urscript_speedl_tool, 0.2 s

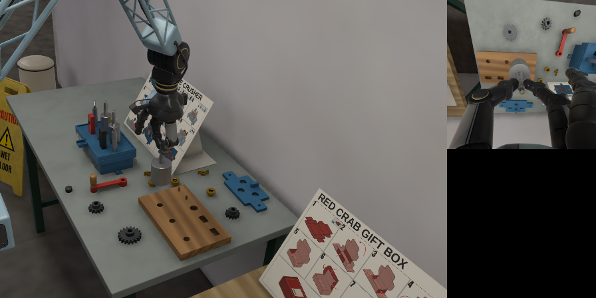R -105 702 1154, -4 100 6, -54 -7 84, 6, tips 0 -17 175, 30 95 176, 0 13 178, -30 95 176. Base. Camera 973, 5 52 85, 100 -10 0

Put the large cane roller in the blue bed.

speedl(in_tool([0.020, 0.226, -0.059, 0.00, 0.00, 0.00]), a=5)
rq_move(255)
set_thumb([0.000, 0.000, 0.000])
set_index([0.000, 0.000, 0.000])
set_middle([0.000, 0.000, 0.000])
set_ring([0.000, 0.000, 0.000])
set_base([0.000, 0.000, 0.00])
